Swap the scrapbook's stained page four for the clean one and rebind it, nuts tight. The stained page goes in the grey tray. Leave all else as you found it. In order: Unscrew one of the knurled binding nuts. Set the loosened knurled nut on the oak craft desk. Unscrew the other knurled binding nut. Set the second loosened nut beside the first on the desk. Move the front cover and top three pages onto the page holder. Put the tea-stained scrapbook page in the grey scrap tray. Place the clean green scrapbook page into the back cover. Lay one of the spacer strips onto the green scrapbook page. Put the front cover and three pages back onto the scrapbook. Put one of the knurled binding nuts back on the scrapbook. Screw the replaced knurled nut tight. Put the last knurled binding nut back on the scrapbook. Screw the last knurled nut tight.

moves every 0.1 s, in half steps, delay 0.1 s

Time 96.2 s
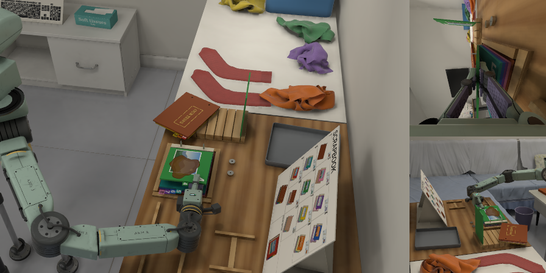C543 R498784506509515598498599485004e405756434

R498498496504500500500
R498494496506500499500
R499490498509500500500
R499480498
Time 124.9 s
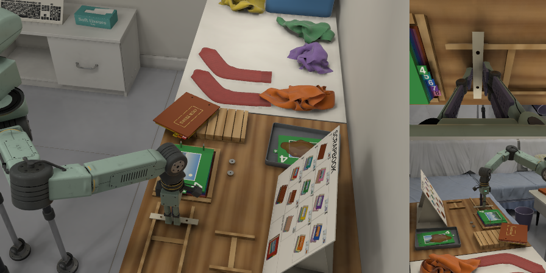C543 R481791476500600500483500401019e404708434

hold
hold
hold
R500474500
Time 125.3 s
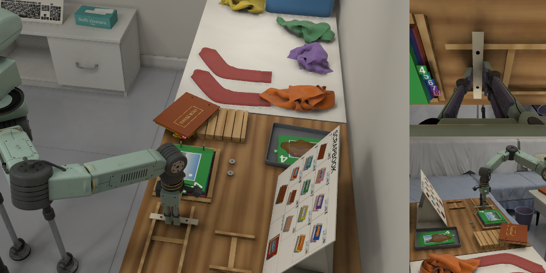C543 R481791476500600500483500401019e404708434

R502450504
R503436523e503478510
R508440545e516500509
R514462577e542506523
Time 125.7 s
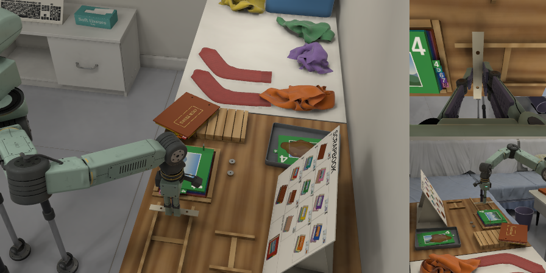C543 R482779480501600500483500401019e404705435

R519484599e558502537
R519498608
R520500609
R520500609
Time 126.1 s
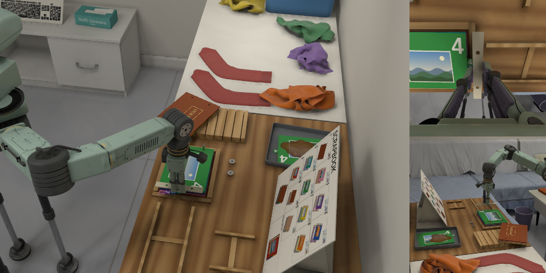C543 R486777502500600500483500401019e417705444

R520498609
R517498609
R518498610
R520500609
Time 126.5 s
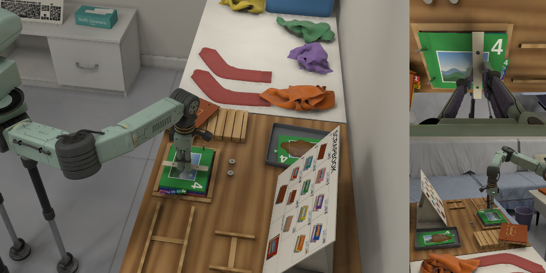C543 R490777525500600500483500401019e431705458

R519500603
R515500583
R510500561
R504500529
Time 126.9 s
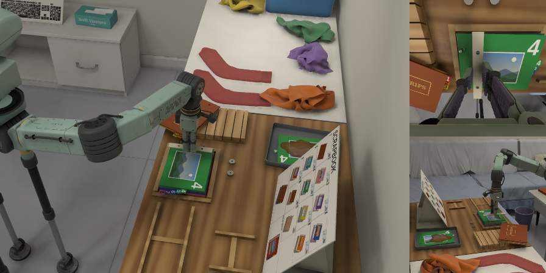C543 R494777543500600500483500401019e439706471

hold
R500500500
hold
hold
hold
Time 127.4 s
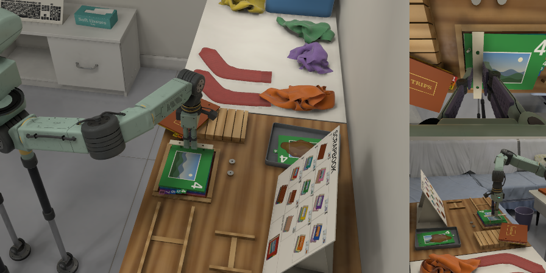C543 R494777544500600500483500401019e440706472

hold
R502500512
R504500525499498503500
R505504527
R504508520
R503512510
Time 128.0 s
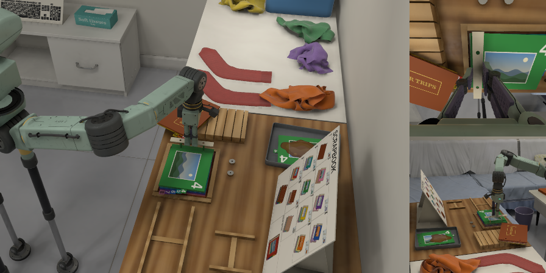C543 R495777548499600499484499401019e442707477

R500516504
R500520500
R500524500
R500526500
